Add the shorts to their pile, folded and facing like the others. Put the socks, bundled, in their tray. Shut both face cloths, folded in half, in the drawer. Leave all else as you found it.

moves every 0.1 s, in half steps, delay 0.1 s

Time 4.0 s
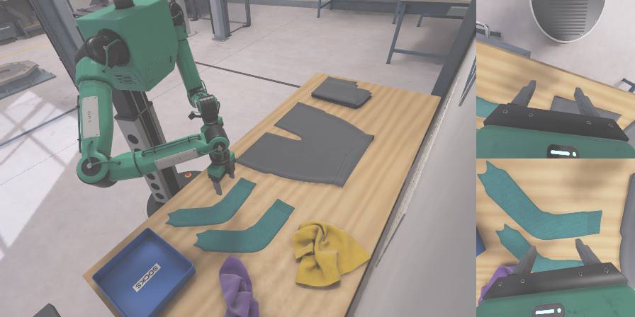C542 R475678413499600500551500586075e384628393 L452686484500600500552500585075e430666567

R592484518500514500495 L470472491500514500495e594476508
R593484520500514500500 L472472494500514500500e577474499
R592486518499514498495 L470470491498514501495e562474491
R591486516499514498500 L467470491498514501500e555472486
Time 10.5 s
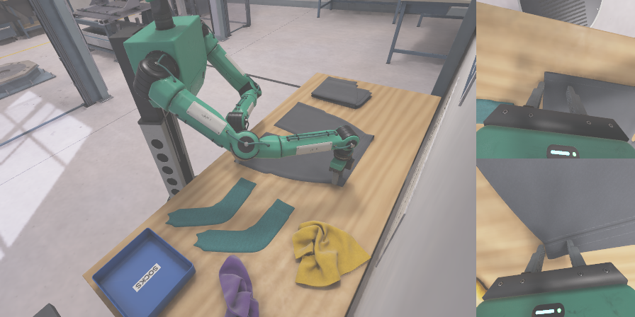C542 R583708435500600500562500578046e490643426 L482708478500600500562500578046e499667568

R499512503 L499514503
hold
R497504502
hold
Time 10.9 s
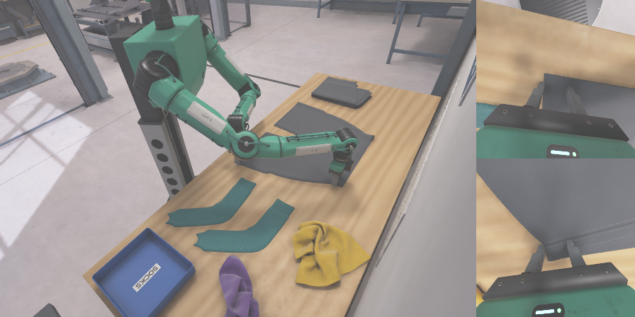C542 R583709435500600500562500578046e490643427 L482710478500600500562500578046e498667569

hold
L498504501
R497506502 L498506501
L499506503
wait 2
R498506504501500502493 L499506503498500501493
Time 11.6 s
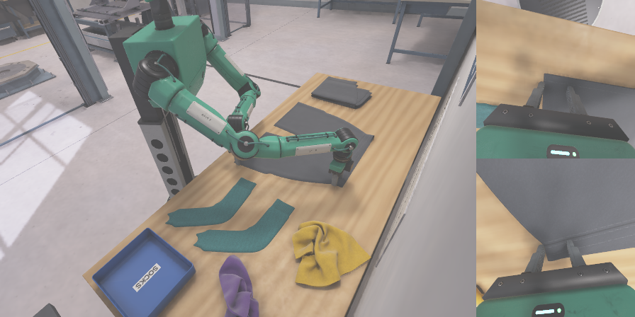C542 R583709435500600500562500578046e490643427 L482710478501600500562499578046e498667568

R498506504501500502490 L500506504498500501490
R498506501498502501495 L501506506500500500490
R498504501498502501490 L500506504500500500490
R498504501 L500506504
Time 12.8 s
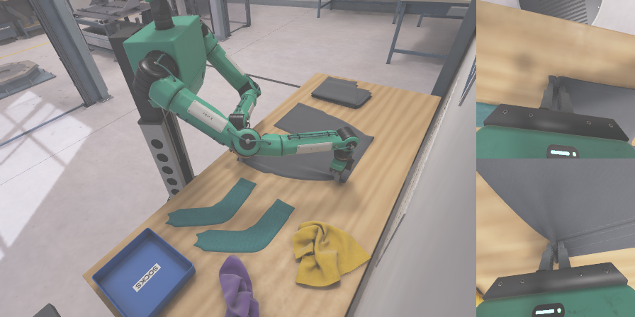C542 R584709437500600500562500578008e492642429 L483710480500600500562500578009e499667571

R499504503 L500506504501500502495
R500504504 L501506506501500502495
R500504504 L503506505
L501506506
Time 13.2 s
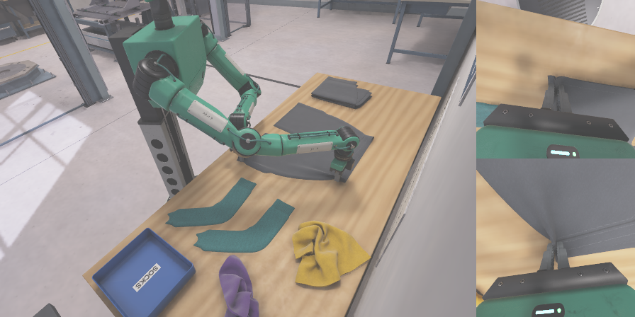C542 R585709438500600500562500578008e492642429 L484710480500600500563501578007e499667571

R499504503
L500506504
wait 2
R500490504500498500500 L503480510502498499500
R502474508500496500500 L509454516502496499500
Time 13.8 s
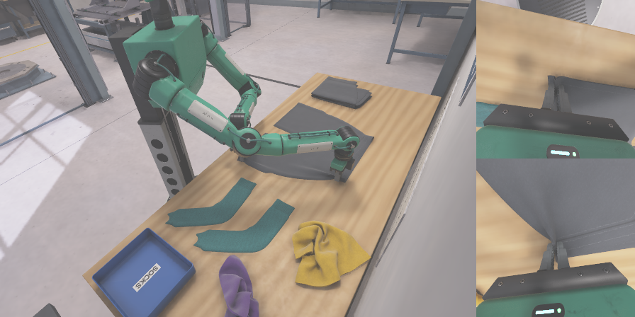C542 R585709438500600500562500578008e492642429 L484709481500600500563500578006e500667571

R506464510500496500500 L510442517500494500500e528476504
R504460511499496498500 L509438520500494500500e548456507
R508460514498494497500 L513438522500496500500e562442510
R510464513496494498500 L517440525500496500500e565434515
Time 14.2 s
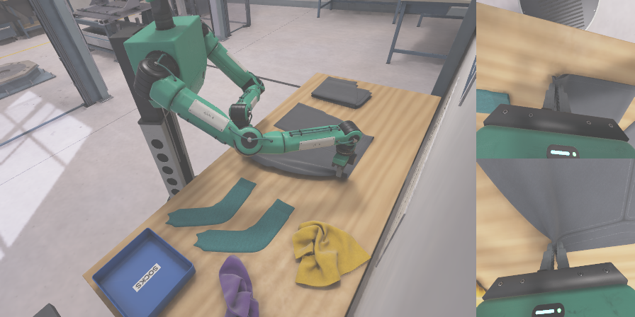C542 R586702440500600500559500581007e493640429 L487697484500600500559500581005e509659573

R512466516496494498500 L520442530501494502500e563428521
R513466518497494495500 L522442533501492502500e559424526
R513464518497494495500 L522444533500494500500e556420528
R512464516497494495500 L521444532500494500500e554414529
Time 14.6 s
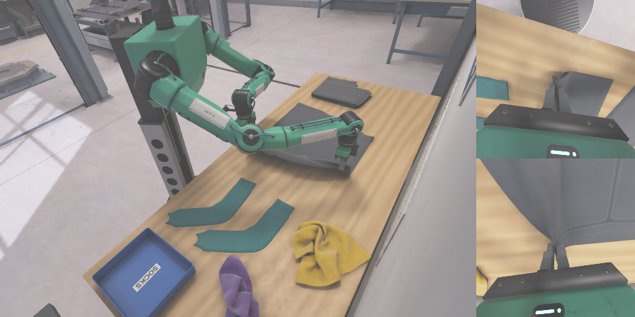C542 R589695443503600498555500583007e495637429 L492684491500600500555500583005e522642578

R510466517497494495500 L522442533500494500500e545422529
R513468518497494495500 L522442533501494502500e528446532
R513466518497494495500 L522442533501494502500e521454532
R512466516497494495500 L521446532500494500500e524436530
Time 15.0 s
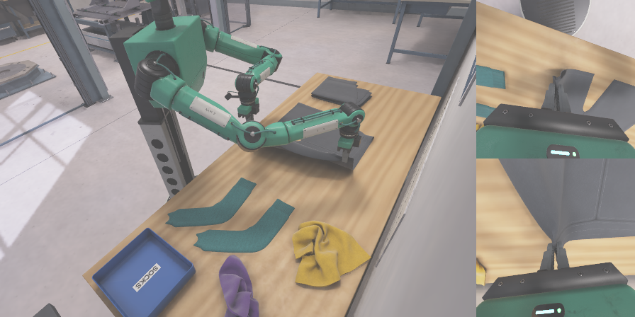C542 R593687447507600495551500586007e497635430 L498670499500600500551500586005e530628585

R506480510498496497500 L511468519e517454520
hold
R497498499
hold
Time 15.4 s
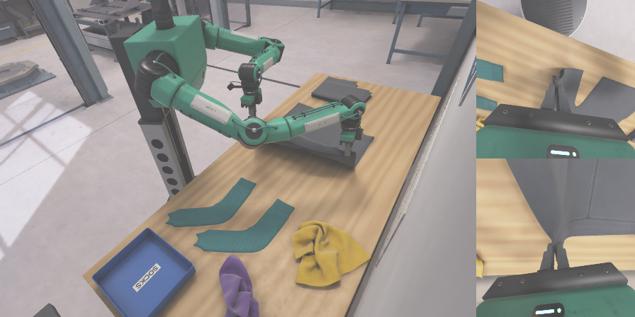C542 R594684448509599495549500587007e498634431 L500666501500600500550500587005e532622587

L498498501
hold
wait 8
B501503499
B503510496
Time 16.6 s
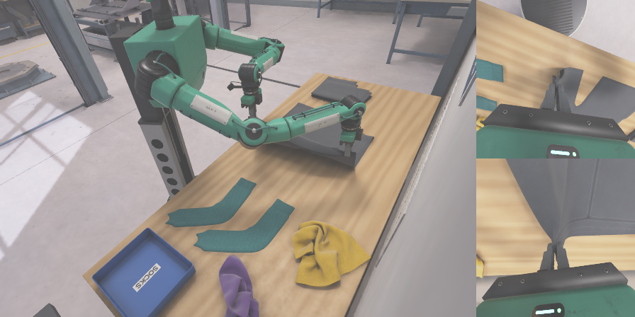C542 R594684448509599495550500587007e498634431 L500666501500600500550500587005e532622587

B506519492
B508527488
B510535485
B513542482
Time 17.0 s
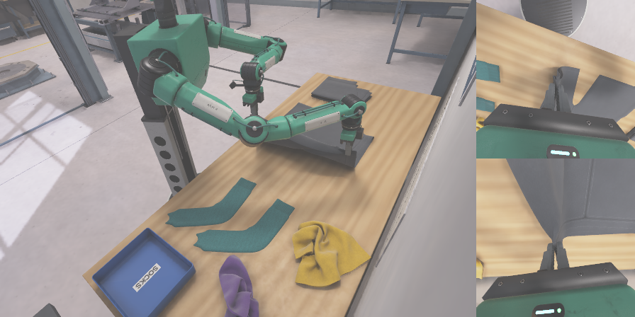C542 R597684453509599495553500585007e500634439 L505666508500600500553500585005e539622594

B515549479
B516554477
B518558475
B519561474
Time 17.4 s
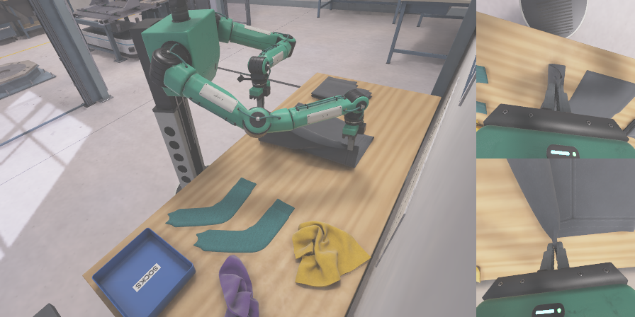C542 R602684460508599494558500582007e505634454 L513666521500600500558500582005e555622606

B520564473
B520565472
B520566472
B520565472
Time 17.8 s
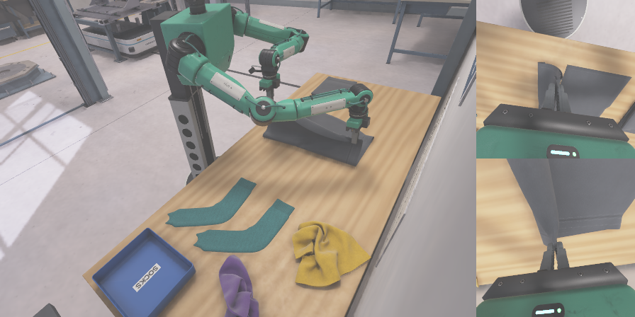C542 R609684470508599493564500577007e513634472 L527666538500600500564500577005e576622619

B520562473
B518559475
B517555476
B515550478
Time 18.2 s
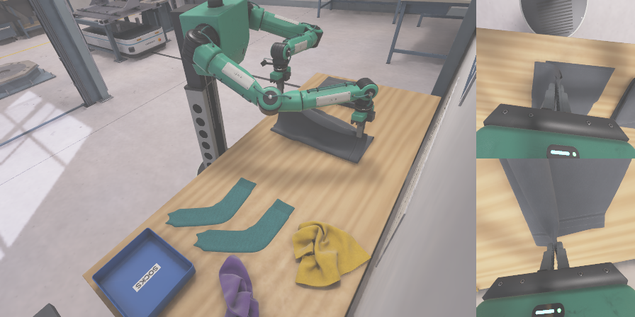C542 R619684480507599493571500570007e521634488 L543666555500600500571500570005e596622630

B513544481
B511537485
B509529488
B506521491
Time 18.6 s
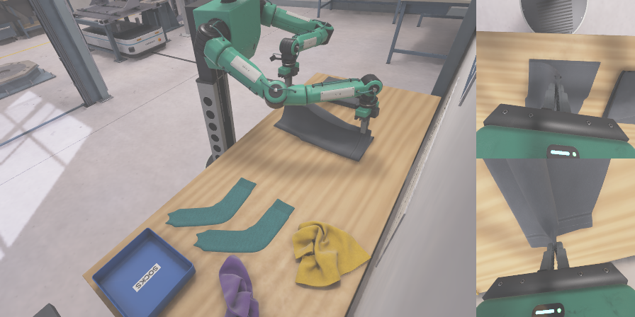C542 R624684485507599492574500567007e527634498 L551666564500600500574500567005e609622636

B504513494
hold
hold
R496498499 B500500500
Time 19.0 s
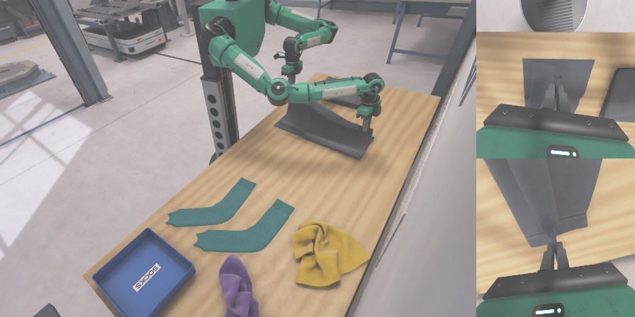C542 R625684486507599492575500566007e528634500 L554666566500600500575500566005e611622637

hold
hold
hold
hold
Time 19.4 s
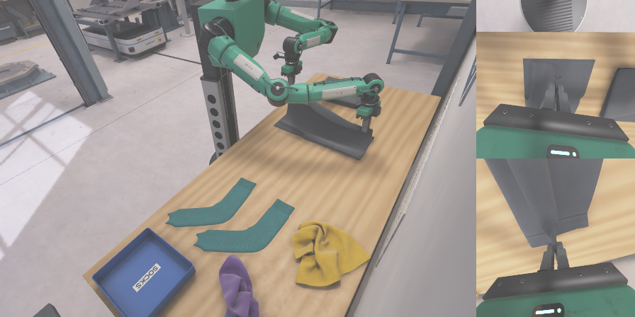C542 R625684485507599492575500566007e528634500 L554666566500600500575500566005e612622637

hold
hold
hold
hold
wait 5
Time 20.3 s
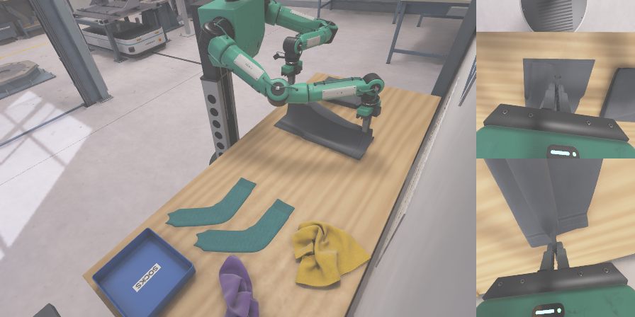C542 R625684485507599492575500566007e528634500 L554666566500600500575500566005e612622637

hold
L499502502
R497504503494496500500 L496516502496496505500
R498512506489494504500 L493534505492494509500
R498514506488492505500 L493542505488492511500
R499512507486492504500 L496542505488492511500
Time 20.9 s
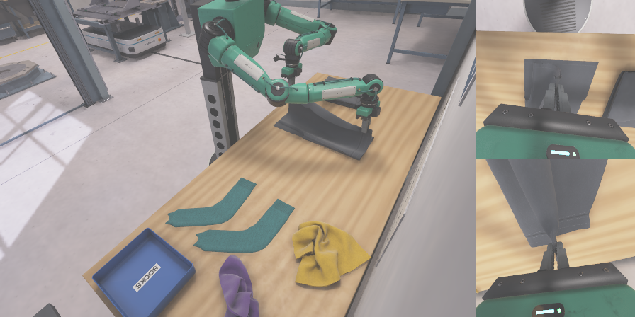C542 R625686486505599487573505568007e529634501 L553671566496600496573506568005e611628642

R498514506486492504500 L495540506488494511500
R499516507487492502500 L496538507488494511500
R501516508486492504500 L502536510488492511500
R502516510486492504500 L505534512488494511500
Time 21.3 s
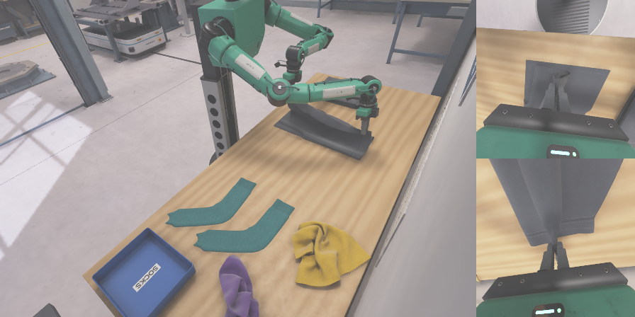C542 R625690487503597478568514572007e530635503 L552681567488598487568518571005e610635653

R504514511485492503500 L505532515487494512500
R502516513485492503500 L507532516487494512500
R504516514485492503500 L510532516485494511500
R504514511485494503500 L510528516485494511500
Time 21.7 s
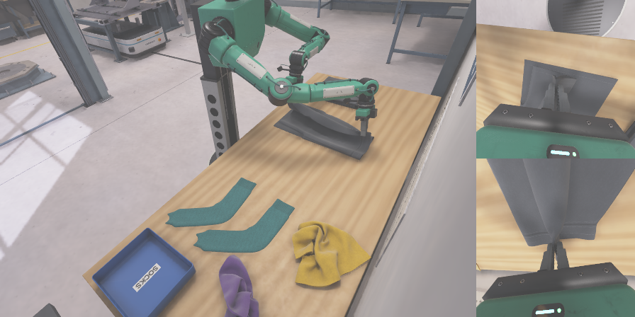C542 R626694489503594467563524574007e532637507 L554688570480595477562531572005e608641666

R502508507490496502500 L507516511
hold
hold
hold
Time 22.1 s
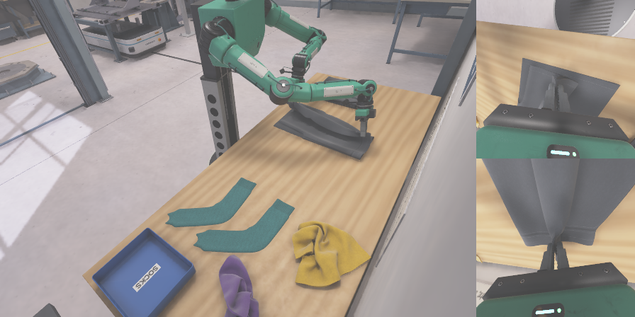C542 R627696490502592462561529574007e533637508 L556691572477593471559537572005e607642671

hold
hold
R497496500 L496498502499500502500
R496496499 L494498500
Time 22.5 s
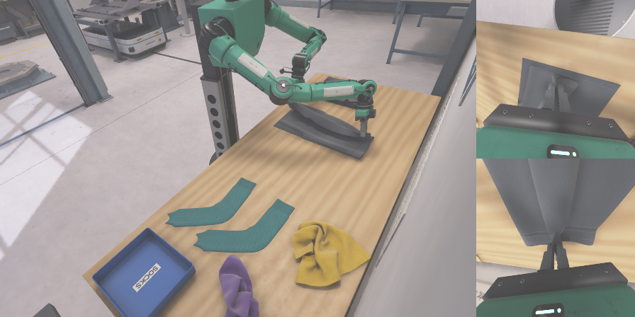C542 R627696490502592462561529574007e533637508 L556691572477593471559537572005e607642672

hold
hold
L497500500
hold
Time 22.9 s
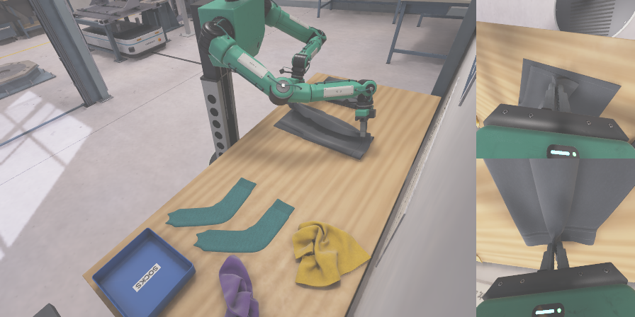C542 R627696490502592462561529574007e532637508 L555691571476593471559538571005e607642671

L497498500
hold
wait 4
R501504508494500500500 L513508516496500505500
R505508515490498502500 L527516533491500508500e499490565
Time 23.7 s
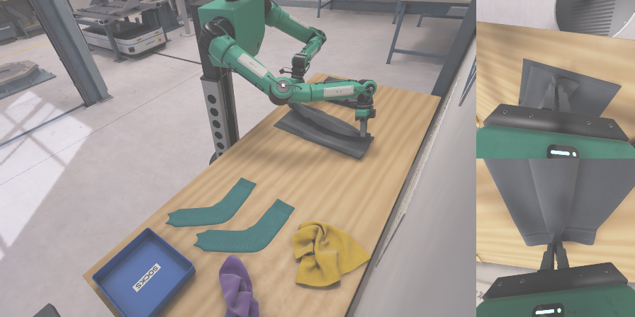C542 R627697490502592460561530573007e533637509 L556692572475592470559539571005e607642674

R509510521489498504500 L531520540487500510500
R510510519487498502500 L530518539488500511500
R508512518487498502500 L528518537489500509500
R507512514489498501500 L528520535488500508500
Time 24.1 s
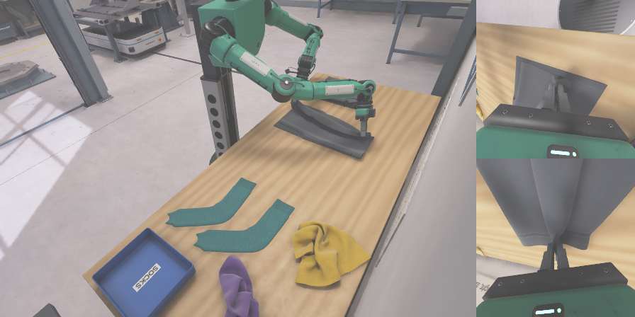C542 R630699495500588452559538571007e537637515 L563696581468587462555550567005e605640691

R508510515492498501500 L525520532491500508500
R505512515493498499500 L524520531492500506500
R505512515493496499500 L521522528493502505500
R505512512493498499500 L522522527495502506500
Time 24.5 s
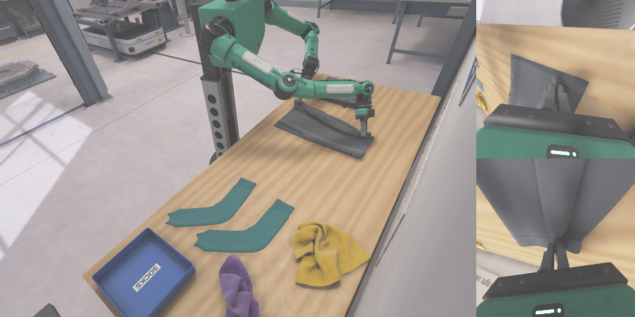C542 R632703498501585447557543570007e539637520 L569702588464582456553557563005e602639702

R507510514493498499500 L520520525495500506500
R505510512 L518518526493500505500
R502506507497498500500 L510510516
hold
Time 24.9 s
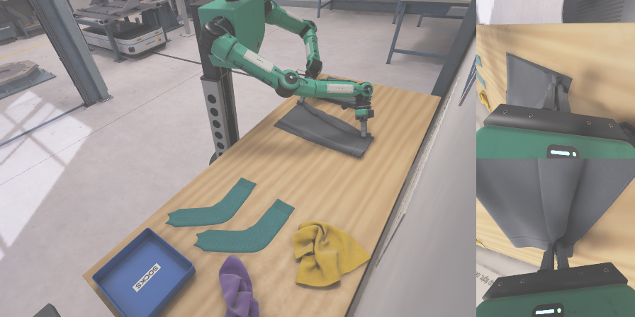C542 R634705500502583444557545569007e542637525 L574705593461579452551562560005e600638708

hold
hold
hold
hold
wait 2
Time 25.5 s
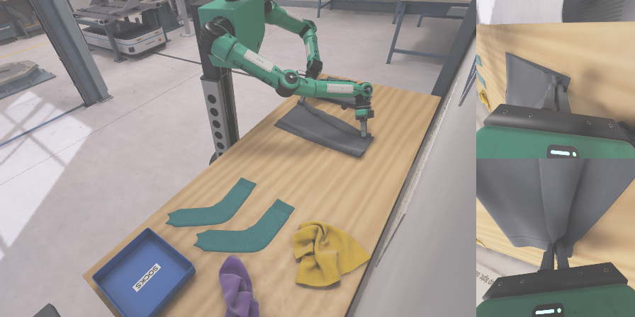C542 R634705500502583444557545569007e542637525 L574706593461579453551561561005e600638708

hold
R497496500498500499505 L497498500500500500510
L497496503500500500507
R497494500500500500512 L499494504500500500510
R497490503 L500490503
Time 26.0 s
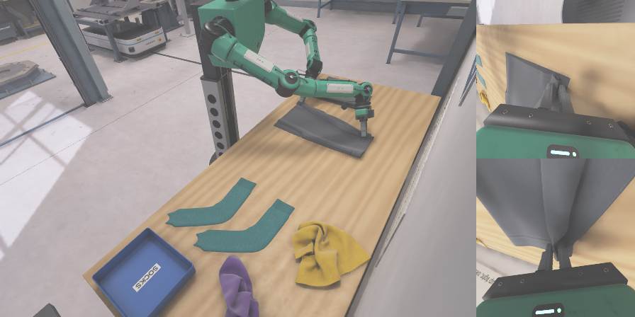C542 R634704500502582443557546568024e542637525 L574705593461579452551562560025e600637709

R499486507501500498504 L503486505500500500506
R499480510503500497500 L508482509503500500500
R498472511505500497504 L511478515504500498504
R495466509505500497500 L514470515503500497500
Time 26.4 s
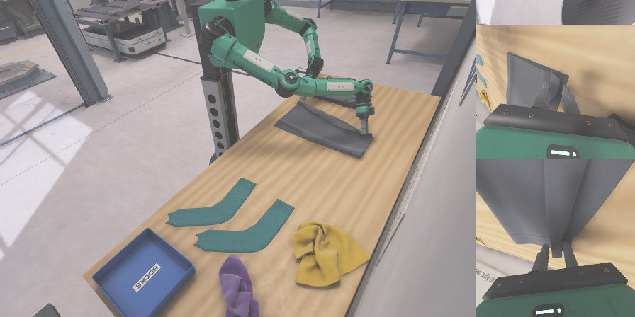C542 R634701503503584445557543570032e541637523 L576702595461580454551560561032e600635711

R490464505507500495503 L518464510504500495503
R480462496512502495500e478498455 L526462504512500489500e520472488
R468460486520504496504 L531458498519500484504
R460458476524502494500 L535454490521500484500
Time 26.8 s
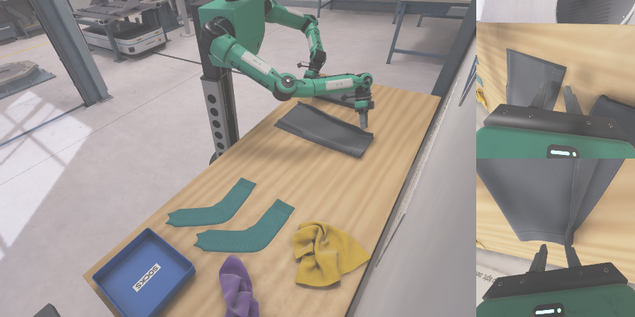C542 R631692502506588453560535572039e535637512 L582694597467586460555551566039e604629709

R452458473525502495503 L537452487521498484503
R450456473525504495500 L537450487521500481500
R451456474525504495504 L539450488521500481504
R452456473524502494500 L539450488520500483500
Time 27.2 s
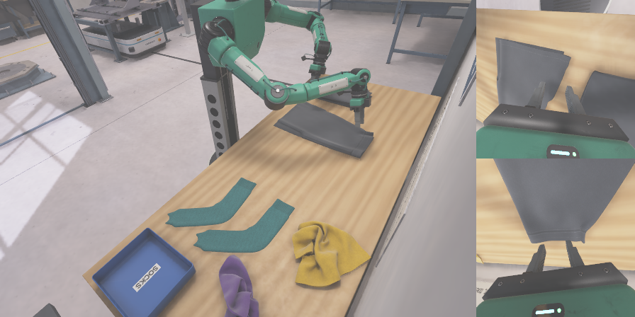C542 R621683497509595470562518576046e524639499 L591683594479595475560533573046e611623700

R455458472522502495500 L536452489519500484500
R472474484 L521470491513500490500
hold
R499498502 L500500503
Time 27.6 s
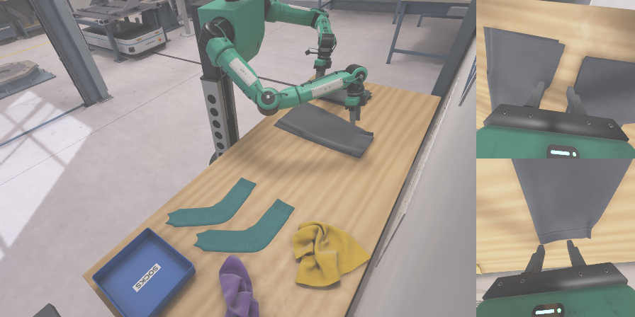C542 R615678493511597480563509577046e517640493 L596677592486598484562521575046e614619693

R499498502500502500500
hold
hold
hold
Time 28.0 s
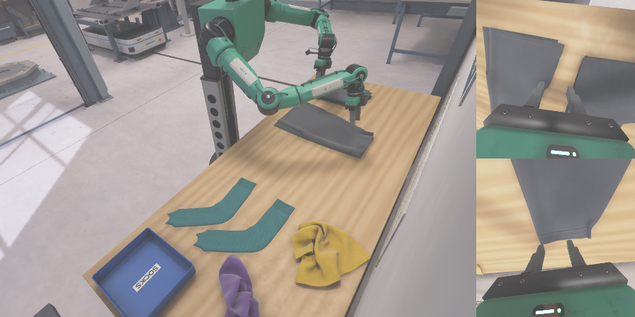C542 R615678493511597480564509577046e517640493 L596677592486598484562521575046e614619693

hold
hold
R497500500
hold
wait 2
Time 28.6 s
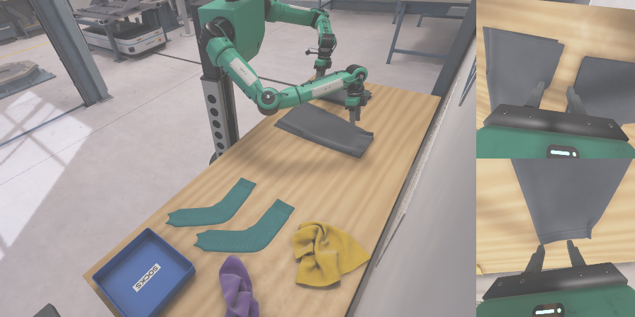C542 R615678493511597480564509577046e517640493 L596677592486598484562521575046e614619693

R505500507502484501500 L513500485500512497500
R511502512503470503500 L529504469498524496500
R512504513503466503500 L534506463498526496500e511494459
R511506515503466503503 L534506466500526497503
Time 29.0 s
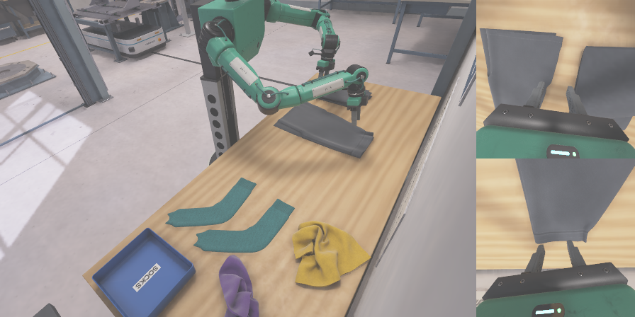C542 R617679495512598484549508587046e518639494 L602678587486598485573520566046e615619688

R510504516503464503500 L533502468498528496500
R510502516503464503500 L533504468498528496500
R511502518503466503500 L534504466498528496500
R511504515503466503500e517484504 L534504466500528494500
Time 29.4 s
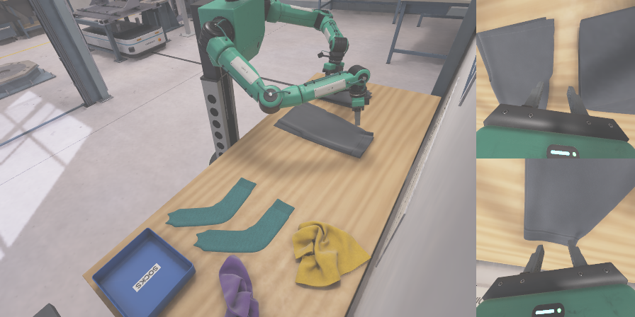C542 R620680498513599490524507597049e520638494 L610679580485598487585519548049e617619679

R511504515503466503500 L534504466500526494500
R510504513503466503500 L534504466498526496500
R510504516502466504500 L533504468498526496500
R511502515502466504500 L533504468498526496500
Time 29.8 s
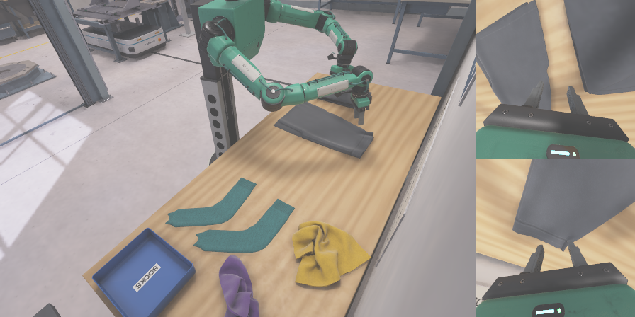C542 R623682501513599495497505600049e523635495 L618681572486598489594517529049e618618670

R510502516503466503500 L533506468498528496500
R510504516503466503503 L534506466498528496503
R510504513503466503500 L534504466500526494500
R510504513503466503500 L534504466500526494500
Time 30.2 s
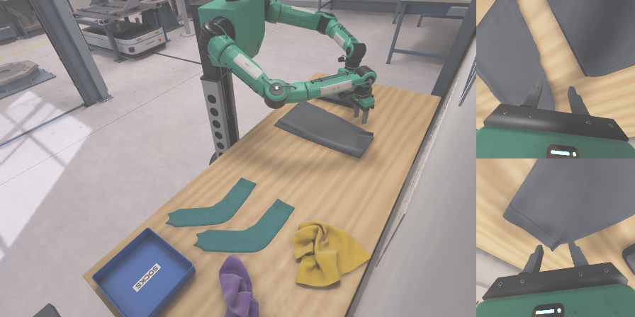C542 R626683504511599501471502596052e526633498 L626683564486599491599515509052e618618660

R510504516503466503500 L534504466498528496500
R510504516503464503500 L534504466498528496500
R508504515503464503500 L533504468498526496500
R508504515503466503500 L533504468498526496500e493488444
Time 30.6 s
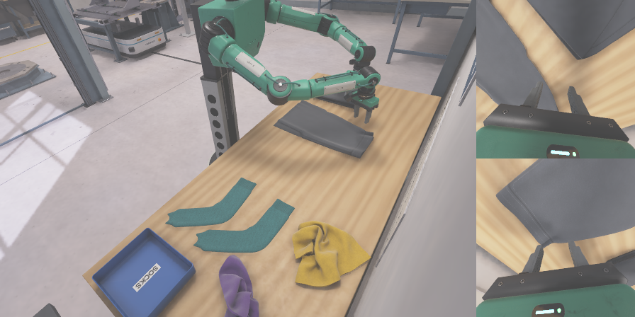C542 R628685508507600506446499584052e530631501 L634684557487599493598512487052e616617649

R508502515503466503500 L534504466498526496500e490490438
R510502516502466504503 L534504466500528494503
R508504515502466504500 L534506466498528496500
R508504515503466503500 L534504466498526496500
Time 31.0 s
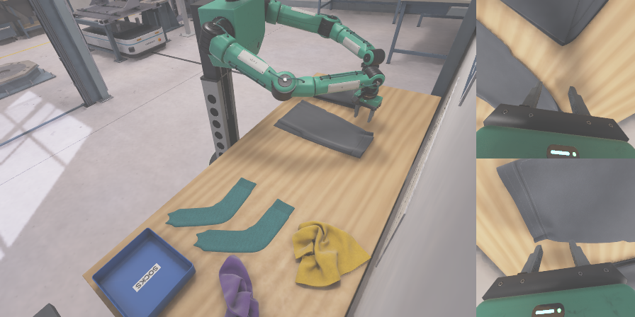C542 R631686511502600510426495567055e536629506 L643686549488599495594510466055e613616637

R510502513502466501500 L533504468498526496500
R507502514502468501500 L529504469500526494500
R502502510502482501500 L518502482498516496500
R499498504
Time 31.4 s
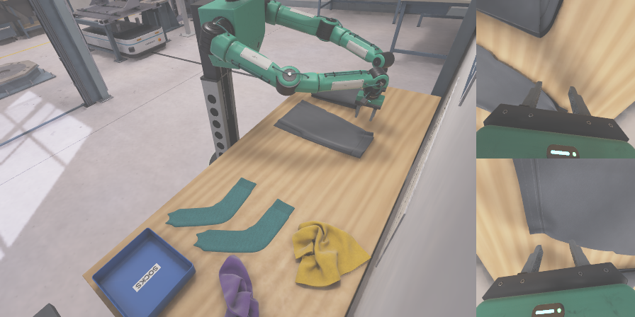C542 R633687513498599511413493549055e540626511 L649687542489599496587508451055e608615624

hold
R496496502500500500500
hold
B500500499
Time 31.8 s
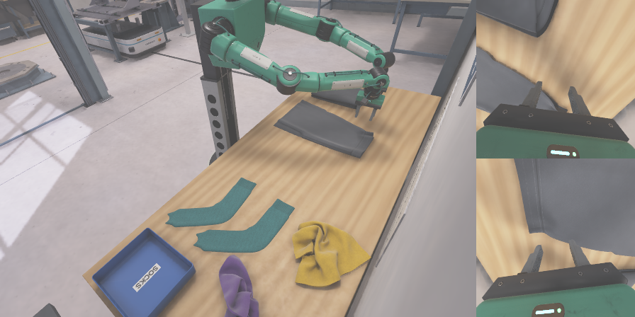C542 R633687513498599511413493549055e540626511 L649687542490599496587507451055e608615624

B504496489
B510489472
B515482457
L493502489503500500500 B518479451
